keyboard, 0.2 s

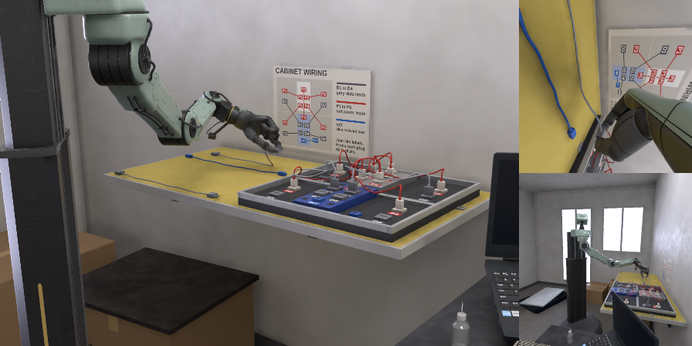R 42 440 2093, 60 57 -55, 68 0 74, 9, tips 20 36 149, 21 75 151, 8 54 75, -14 51 68. Base. Camera 531, -1 24 97, 100 2 0

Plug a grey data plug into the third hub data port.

> s1 x9
